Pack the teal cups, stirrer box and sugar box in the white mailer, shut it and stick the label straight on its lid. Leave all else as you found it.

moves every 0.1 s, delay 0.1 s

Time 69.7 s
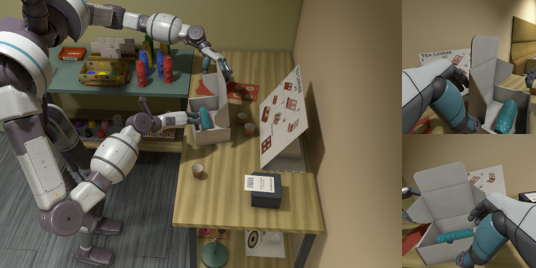C545 R485788561527565571596478483084t521506654i529610655m506611655e388779429 L519781616500578437419537545078t521491653i530393655m506393654e393742697

R504515540501497496500 L517491516500499507500t501500500
R507515543501496495500 L521489520500499511500
R510515544501495495500e510514536 L523489521500499514500t501499501
R514513542502495495500e514510534 L521490520500499515500
R517510536502495495500e515507530 L517492516501499512500
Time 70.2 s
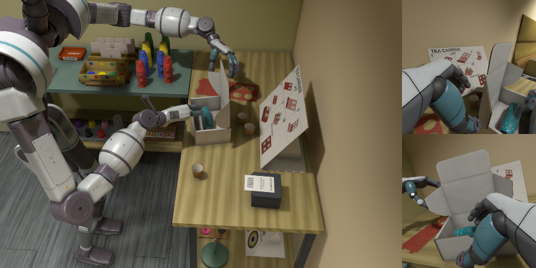C545 R488795584527561574595471489084t521506654i529610655m506611655e394787447 L528776625487576436413522544078t522492653i530393655m506393654e405737695

R519507529502495495500e515504525 L512496511501499509500
R519503520501497496500e515501518 L506497506
R518500513
R516499510
R516499510
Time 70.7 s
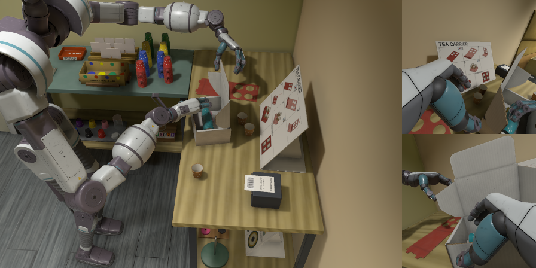C545 R497798596526558577594465494084t521506654i529610655m506611655e400787456 L532774630479574436411512543078t522491653i530393655m506393654e410736694

R517500510
R517500510
R514500509
R511500507
R506500504t500501500
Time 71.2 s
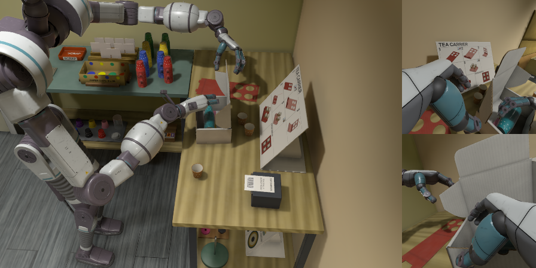C545 R506798602526558577594465494085t521505654i529610655m506611655e407786464 L532774630480574436411512543078t522491653i530393655m506393654e410735695

Rt500501499
hold
hold
R496495499e501497495 L500500499
R491490496
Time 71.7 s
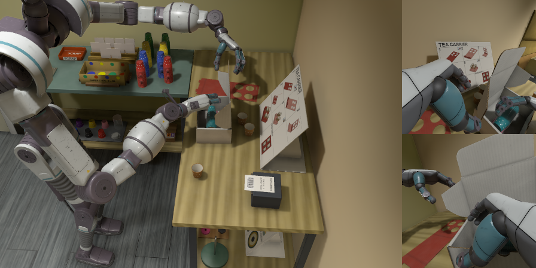C545 R507798602527558577594465494084t522506653i529610655m506611655e407786464 L532774629480574436411513543078t522491653i530393655m506393654e410735694

R485483486502501503500 L501500499500500501500
R480481476504502506500t500500501 L500501498
R480477465506503507500e487495464 L501499497
R480476457506503508500 L501498497500500501500
R481478453505502508500 L501499497
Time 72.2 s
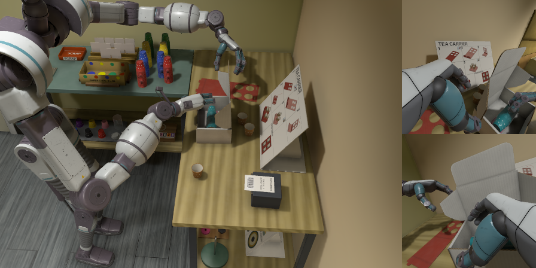C545 R498787590525555579596474488084t521506653i529610655m506611655e402784448 L532774629479574436411512543078t522491653i530393655m506393654e411736694

R482479452505502507500e483485454 L502500497500500501500
R483479452505502506500e484481452 L502501497500500501500
R485479451505501506500 L502500497500500501500
R489479450505501506500 L501499497500500501500
R494480450506501506500e486470453 L501499497
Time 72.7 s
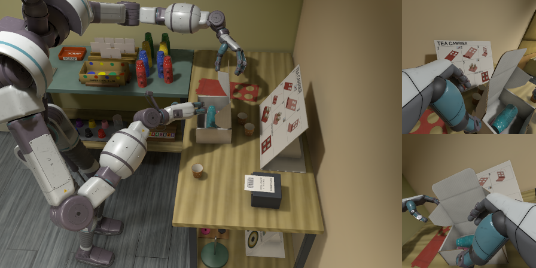C545 R488776564521551583598487483084t521506654i529610655m506611655e392774424 L533773627477573436410510543078t522491653i530393655m506393654e412736693

R506481452506500507500 L501500497500500501500
R520483456506500507500 L502500497
R533489471506500505500 L502500498500500501500
R539497487505500504500 L501501498
R533500498e522491503 L501501499
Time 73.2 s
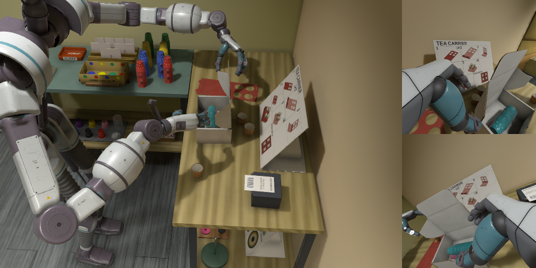C545 R495768544517544588598499481084t521506654i529610655m506611655e393760409 L534773625476573436410509543078t522491653i530393655m506393654e413736693

R521500502501500501500e516495504
R509501504e508500505 L500500498
R501501505 L499500495
R499499508 L498499493
R498500510 L497500492
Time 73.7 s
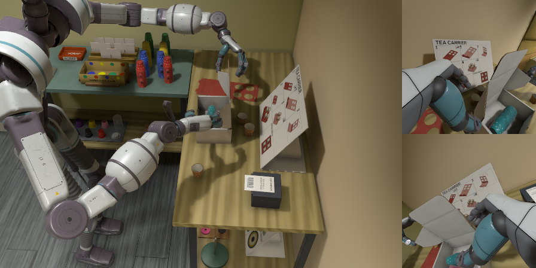C545 R505768545516542589598502482084t521506654i529610655m506611655e400759412 L534773624476573436410508543078t522491653i530393655m506393654e414736692

R497500512 L493501489500500501500e497496504
R496500512 L490501486
R495501512 L489501485
R495501512 L490501484
R497500512 L492500484
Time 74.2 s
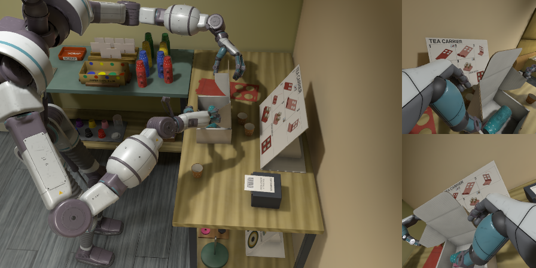C545 R503768552516542589598502482084t521506654i529610655m506611655e401764417 L529774617475573436410508543078t521492653i530393655m506393654e411736694

R499500512m500499500 L494501484
R499500512 L495501483500500500500
R499501512e505504508 L497500482
R500500510 L499500484
R501500508 L500500488
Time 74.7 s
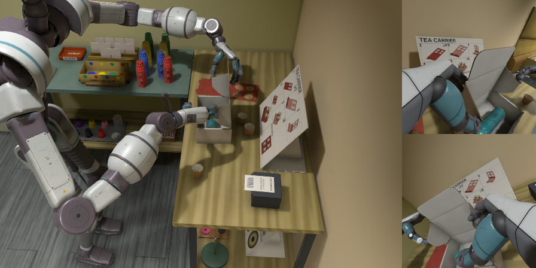C545 R502768558516543589598502481084t521506654i529610655m506610655e403766421 L527774608475573436410508544079t521492653i530393655m506393654e411737693

R500500505 L500500493
hold
hold
R500500500
Lt501498499
R501499500496500500500
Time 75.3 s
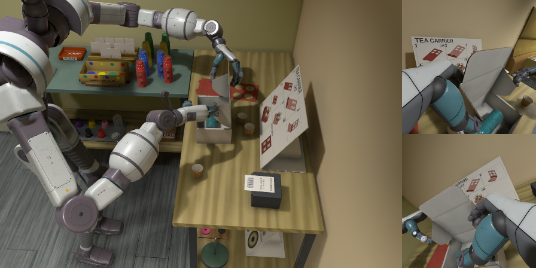C545 R502768560516542589598502481084t521506654i529610655m506610655e403767422 L527774606475573436410508543078t521492653i530393655m506393654e412737693

R501498501492500501500
R501497502488500502500 Lt501499500
R501497502484500503500 L501501500
R501496501484499503500e530479501
R500497501486499502500e526481502 L500500500500500499500t501499501
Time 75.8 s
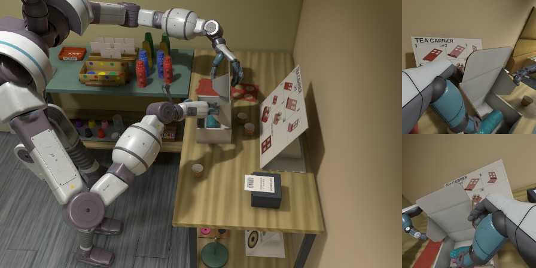C545 R502768560515560579598501481084t521506654i529610655m506610655e414760423 L527774606475573436410508543078t521491652i530393655m506393654e412737693

R499500500491500501500
R498502500496500500500 L499501499
R497506500499499498500 L497503499500500499500
R495509500500499496500 L496504499500500498500
R492512501500500494500 L494505500500500495500t500499500
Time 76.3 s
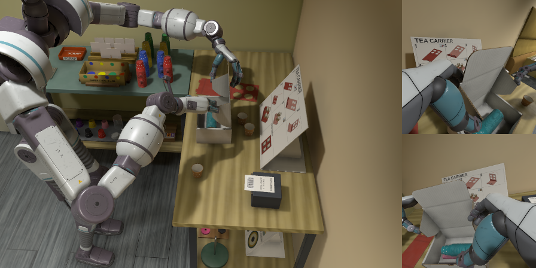C545 R501769559515568572598498482084t521506654i529610655m506610655e416759423 L526775606476574437411509544078t522491653i530393655m506393654e410737693

R490514501500500493500m501500500 L492505500500500492500
R488516501500500492500 L490506501500500490500
R488517501500500491500e477515500 L490506500499500489500
R490514501500500493500i499500499 L492505500499500491500
R494510501500500495500m500500499 L495504500500499493500t500499500
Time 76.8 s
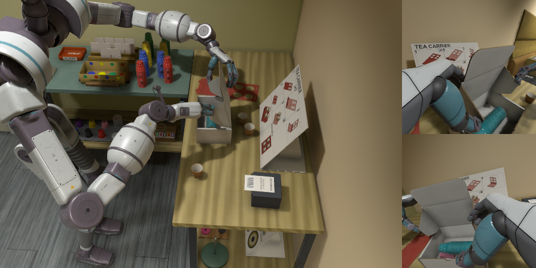C545 R496776560525565572597483482084t521506654i531610655m506611654e405767423 L522778606489576436413524544078t522491653i530393655m506393654e402739696

R497506500
R499503500i499501500 L499502499500500499500
Rm500499500
hold
Rm500498501
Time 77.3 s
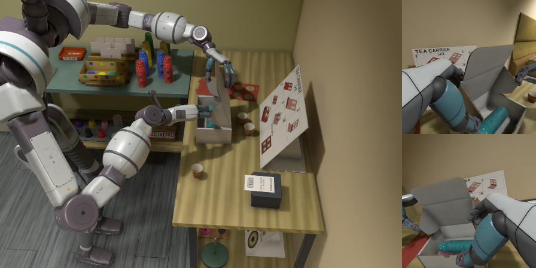C545 R495778560527564572596480482084t521506654i530610654m506611654e403768424 L521778606493577436414528544078t521491653i530393655m506393654e400740696

hold
R499504500500500499500 L499501500499500498500
R497508500500500496500 L496504500499500495500e491502502
R494514500500500493500 L493507501500500492500
R492518500500500492500i499502500 L491507502500500490500
R491521500500500494500i498502500 L490508502500501493500
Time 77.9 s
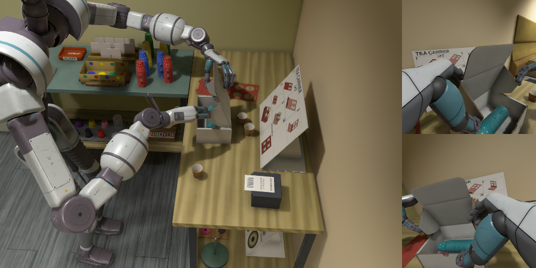C545 R493781559532562571594472482084t521506654i530610654m506610654e395773425 L519780606499577436417535544078t521491653i530393655m506393654e395742696

R492521500e482510502 L491507503501503498500
R494519499e488505501 L494505503502504501500t501500500
R496517499e491503500 L496505503502504503500
R495511499 L497504502501503503500
R492503499i498503500m501498501 L500501502
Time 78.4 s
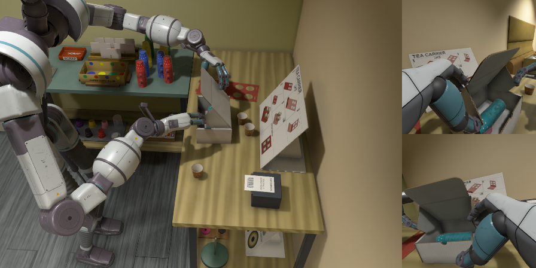C545 R489789559535560571593468482083t521506654i530609655m505610654e389776425 L515783608498578438420536548078t521491653i530393655m506393654e393742697

R489497497 L501499503500499500500
R488494494i501500500m500501500 L501498504499497499500
R489495490i501499500 L501498504499497499500
R491496486 L501499503499498499500
R495498487 L502500502i500502500
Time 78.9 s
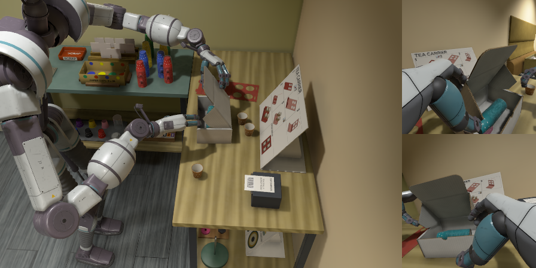C545 R484788556535561571593469482084t521506654i529611655m506610655e384775422 L515783609499578437419537546079t522491653i530392655m506393654e392742697

Re499495493 L501501501
hold
L500500501i500501499
R500501500
hold
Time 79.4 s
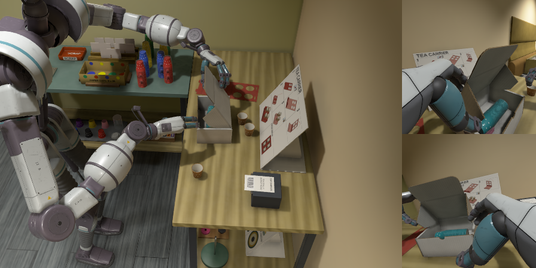C545 R483788553535561572593469482084t521506654i529611655m506610655e383773419 L516782610500577437419537546078t522491653i530393654m506393654e392742697

Li500501500
R500500499
hold
Li500501501
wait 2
L498502500501502501500
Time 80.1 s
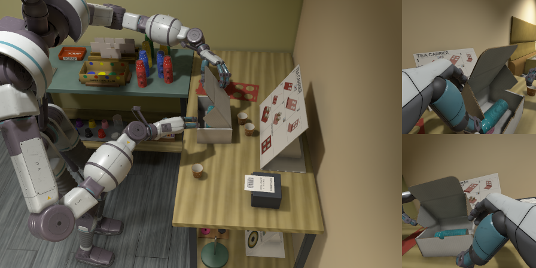C545 R483788553535561572593469482084t521506654i529611655m506610655e383773419 L516782610500577437419537546078t522491653i530393655m506393654e392742697

L497504501502504502500
L494507501504508503500
L492510502505511504500
R500499499 L492512503505512505500
R501497498 L493513502505512505500i500503500
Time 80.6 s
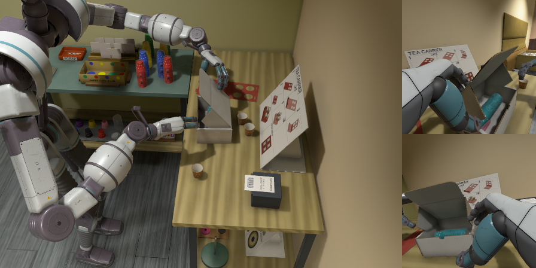C545 R483788553535561571593469482084t521506654i529611655m506610655e383773419 L513785611489580442424531557079t522491653i530391655m506393654e396742696

R503490495498501500500 L496510502504509504500
R505481492495501501500 L498506501503506503500i500503500
R507468490491501501500e529478488 L500502500
R511457490488502501500e541473490 L502500499501502501500
R514450495485503501500e551474500 L507494499501505500500m500502500
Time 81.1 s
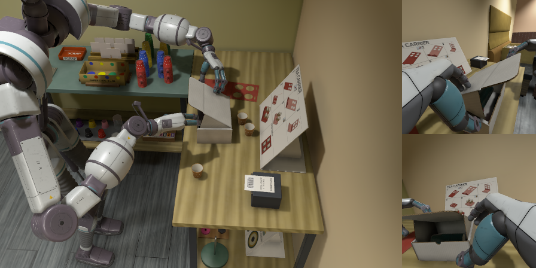C545 R485778549536567565593468483084t521506654i529611655m506610655e394765414 L511788612479582447430525567078t522491653i530394655m506392654e401742694

R516450503483502502500e560476513 L513486500501508500500
R518454515481502502500e568480529 L522477500500512500500
R519461526481502502500e572482544 L528472498501515500500i499500500
R519467538481502502500e572482558 L530472491504515497500i500499500
R519472545481502502500e569479567 L530477485508513493500
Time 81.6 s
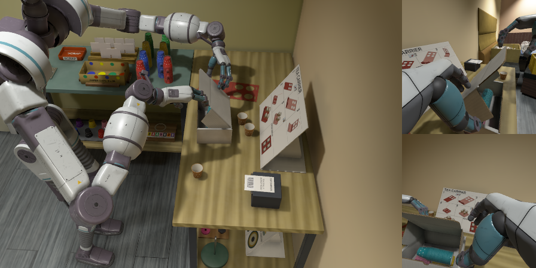C545 R494755554536585539593465489084t521506654i529611655m506610655e428755432 L521778611470583454445525580077t522491653i530394655m506393654e421742685

R517477549482502502500e562476572 L528489480511512491500i500499500
R516481550483502502500e554474572 L526501477511512491500i500499500
R516484546484502502500e544473567 L525512476511512490500
R515486539485501502500e534473558 L525519476511512490500
R511490527489501501500e522479540 L523526476511512490500
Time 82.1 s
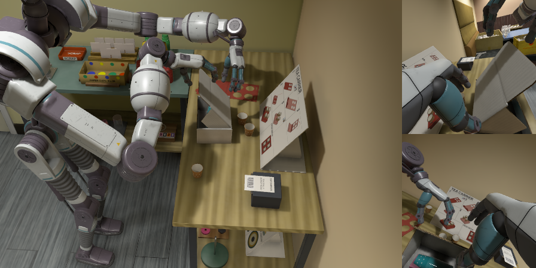C545 R503745578533594508594467497084t521506654i529611655m506610655e455741468 L536778601476594477470515594077t522491653i530393655m506393654e441740670

R507493515494501500500 L519531476511512490500
R503497506498500500500 L512534478510511490500
R500498501 L507532481509510491500
L503524487506507494500
L501515493504504496500
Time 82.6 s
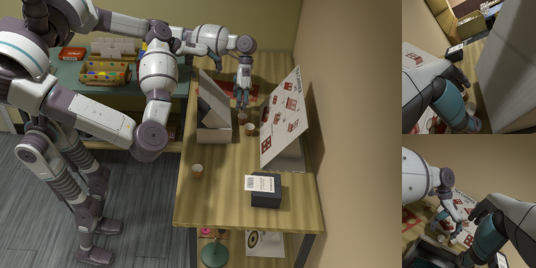C545 R506742583533595500595467499084t521506654i529611655m506610655e458738474 L544795591489599498491501600078t522491653i530393655m506393654e449743658

L499507497
L499503499
hold
hold
R502502500500500501500 L497501500
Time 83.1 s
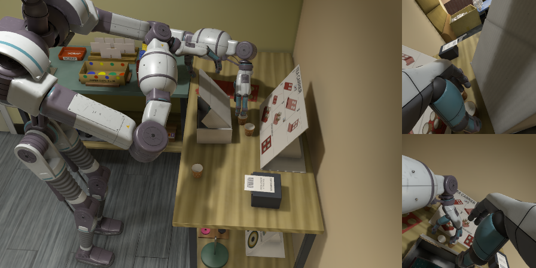C545 R506742584533594500594467499084t521506654i529611655m506610655e458738474 L544798589491600500493499600078t522491653i530393655m506393654e449744657

R504505500500500502500 L494503500
R505507500500500504500 L491505500
R506508500500500504500 L489506499
R507508500500500503500 L490505499
R506509500500500503500 L493503499
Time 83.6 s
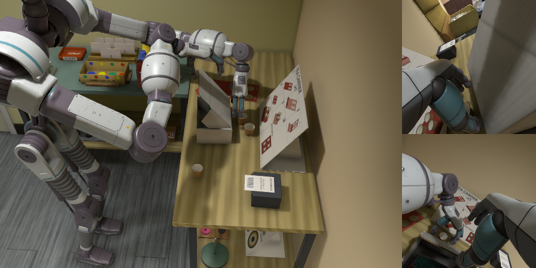C545 R508746584528596500596472499084t521506654i529611655m506610655e458739475 L540800589491600500493499600078t522491653i530393655m506393654e446745660

R504507500 L497502500
R503506500
R501507500 L499501500
R499507500
R498508500t500501500
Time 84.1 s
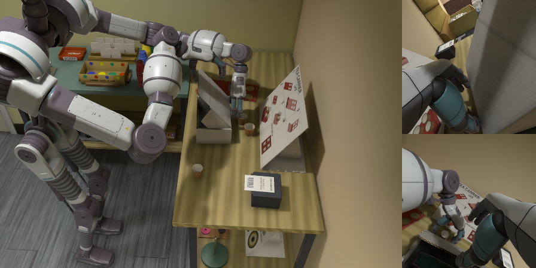C545 R509749584525597500597475500086t521504653i529611655m506610655e457741475 L539800589491600500493499600077t521491653i529393655m506393654e445746661

R497509499500500499500
R496510499t500503500e498502496
R495510499 Lt501501500
R494511499t501506500
R493515500500500498500t501506500 Lt502501500
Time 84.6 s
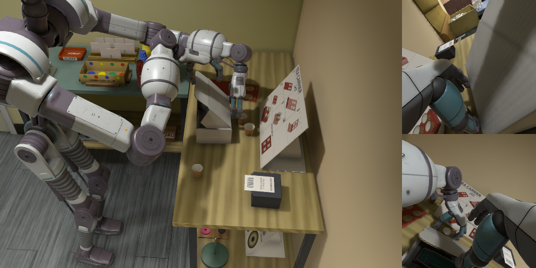C545 R506753584525597500597475500088t521502653i529611655m506610655e456742474 L538800589491600500493499600078t520491653i529393655m506393654e445746661

R493516500t501507501
R495516499499500498500t501508501
R499515499t501509501 Li501500499
R503514499500501497500t501511501
R505512499t501513501 Lt503500501i502499500
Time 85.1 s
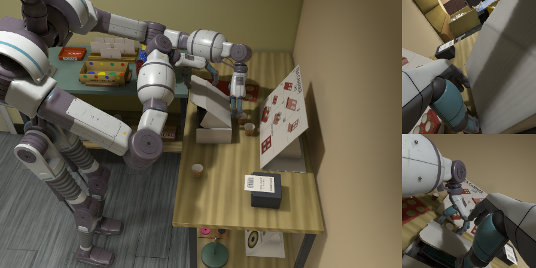C545 R502759584526596500596474500090t521500652i529611655m506610655e453746473 L539800589491600500493499600078t520491653i529393654m506393654e445746660

R506511499t502514501
Rt502515501
Rt502515501 Lt505501500
hold
R502501499500500498500 Lt501499500i500502500m500501500
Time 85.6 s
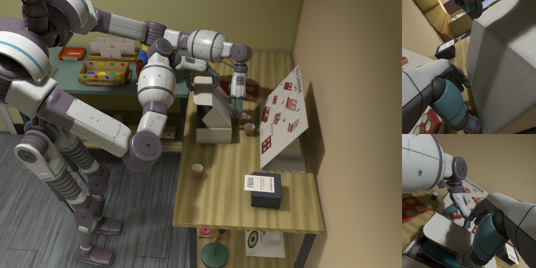C545 R503761584527596500596473499081t521509653i529611655m506610655e452747473 L539800589491600500493499600078t521491654i530393654m506393654e445746661

Lt500494500i499505500m500502500
R502501500t501504501 Lt500492500i499506500m500503500
R502500500 Lt501495500i500503500m500501500
R501496500t500502500e503495499 Lt501499500i501501500
R500490500t500501500 Lt501501500i501499500m500499500
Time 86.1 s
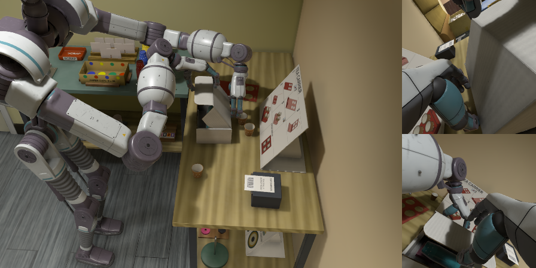C545 R503760584528596500596472499080t522510654i529611655m506610655e453747472 L539800589491600500493499600070t520486653i529396654m506395654e445746661

R501485499 Lt501502500m500498500
R502482499t500499500 Lt501503500i500499500
R503480500t500496500 Li500499500
R504482501t500495500 Li500498500
R503490501
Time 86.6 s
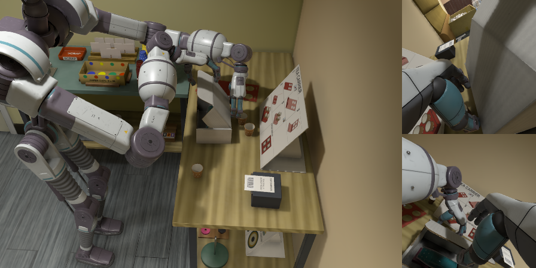C545 R505751584529596500596471499082t522508654i529611655m506610655e455743474 L539800589491600500493499600074t521488653i530395654m506393654e445746661

Lt501502500
hold
R500500499
hold
hold
R505501500500500502500e502496499
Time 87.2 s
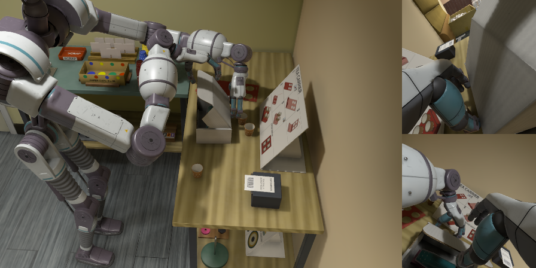C545 R505750583529596500596471499084t522506654i529611655m506610655e455742474 L539800589491600500493499600075t521489653i530394654m506393654e445746661

R510503500500499505500
R509505500500500505500
R504509500500500503500
R498513500
R493518499t500501500
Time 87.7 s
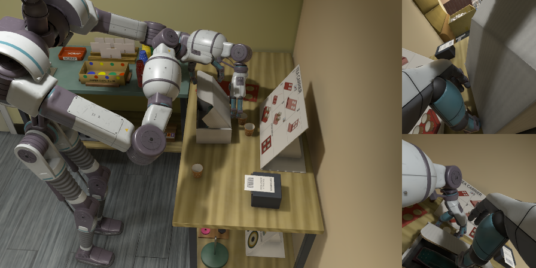C545 R508753584523597500597477500086t521504654i529611655m506610655e455743474 L539800589491600500493499600076t521490653i530394654m506393654e445746661

R493521499t500503500
R495522500t500503499e494509495
R497522501
R498521500t499500500
R499522500t500499500
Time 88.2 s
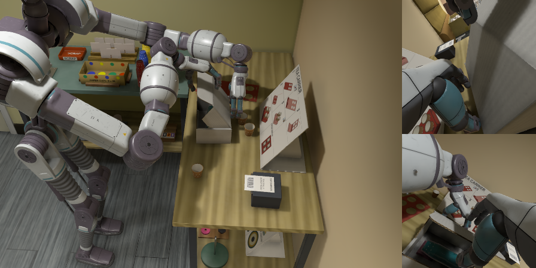C545 R505764583523597500597477500083t522507653i529611655m506610655e452748472 L539800589491600500493499600076t521490653i530394654m506393654e445746661

R502521500
R505521500500500499500e496505497
R506521500
R507518500
R506514499i500499500
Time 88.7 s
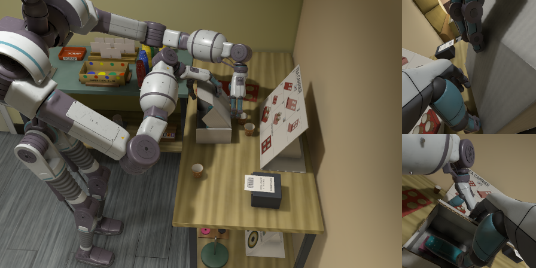C545 R507775584524597500597476500085t521506653i529611655m506611655e449751471 L539800589491600500493499600076t521490653i530394654m506393654e445746661

R504508499
Ri501498500m500498500
hold
Rt500501501
R501502500
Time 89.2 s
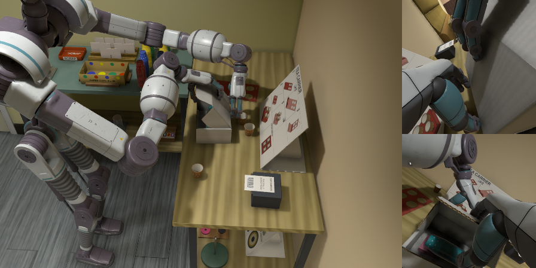C545 R508777584525597500597475500086t522505653i530611654m506611655e448752471 L538800589491600500493499600076t521490653i529394654m506393654e445746661

R500497500i500498500
R498490499i500497500
R495480500t500502500m500499500e506492501
R492470500t500505500i500496501m500499500e508488502
R490464501t500500499i500501500m500501500e509487504
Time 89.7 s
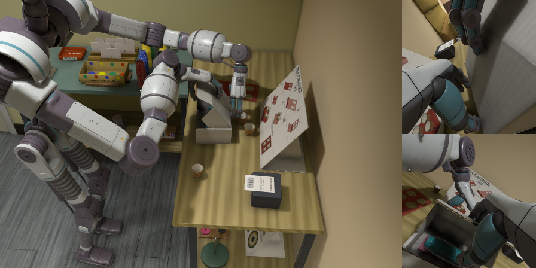C545 R507771583524597500597476500082t522507654i530609654m506610655e451749471 L539800589491600500493499600076t521490653i530394654m506393654e445746661

R490465500e509487505 Lt500501500i500499500m500499500
R492468500e509488505
R495471501e508489506
R500478501500500502500e507491506 Lt500501500
R506484501500500504500e506491505 Lt500501500
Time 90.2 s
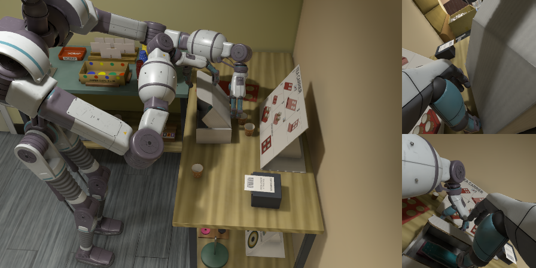C545 R502754584524597500597476500084t522506653i530610654m506611655e455743474 L539800589491600500493499600077t521491653i530393654m506393654e445746661

R511491500500500506500
R514493500500500506500
R509497500
hold
hold
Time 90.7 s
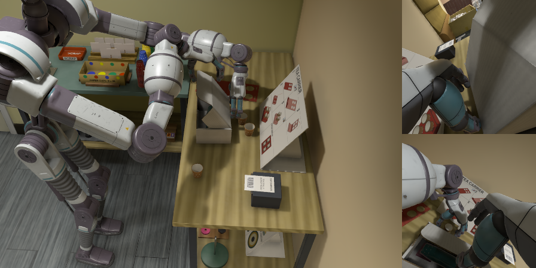C545 R507750584516599500599484500084t522506653i530610654m506611655e457741476 L539801589491600500493499600078t521491653i530393654m506393654e445746661

hold
R500500500
hold
R501500501
hold
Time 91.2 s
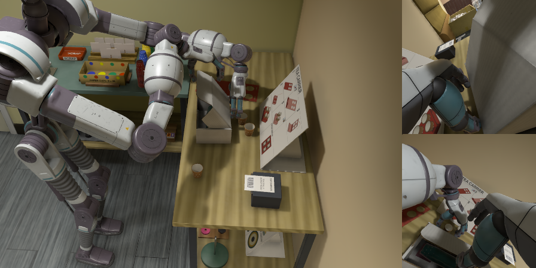C545 R507750584516599500599484500084t522506653i530610654m506611655e457741476 L539800589491600500493499600078t521491653i530393654m506393654e445746661

hold
hold
R501502500
R502504500
R503506500
R503507499
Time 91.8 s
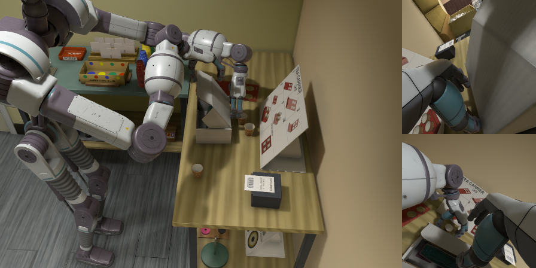C545 R508751584516599500599484500084t522506653i530610654m506611655e456741476 L539800589491600500493499600078t521491653i530393654m506393654e445746661

R499510499
R495513500500500499500
R493517500500500498500t499500501
R493518500500500498500e495508494
R494519500500500498500t499501501
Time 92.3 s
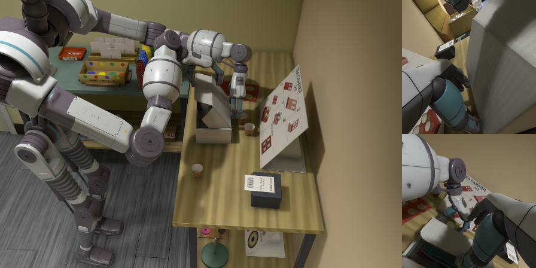C545 R505758584518598500598482500086t521504653i530610654m506611655e454745474 L538800589491600500493499600078t521491653i530393654m506393654e445746661

R496518500500500498500t500503500
R498519500500500498500
R500519500500500498500t500504500
R502519499500500498500
R504520499500500498500t500504500e495505495
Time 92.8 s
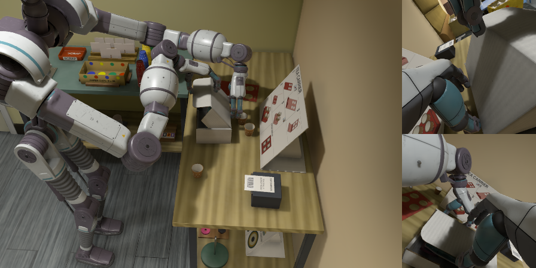C545 R504768584520598500598480500086t521504653i530610654m506611655e451750473 L538800589491600500493499600078t521491653i530393654m506393654e445746661

R505521500500500497500e496505495
R507520500t500504500 Lt501500499
R508519500500500498500
R508514499500500498500t500503501 Lt501500500
R505508499
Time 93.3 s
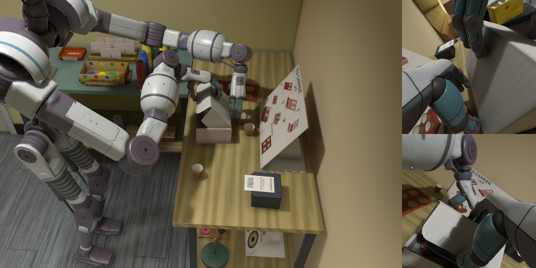C545 R507777584523597500597477500083t521507653i530610654m506611655e449752472 L539800589491600500493499600078t521491653i530393654m506393654e445746661

hold
hold
Rt499501500
R501502500t499500500
R504504500500499504500
R508507500500499509500
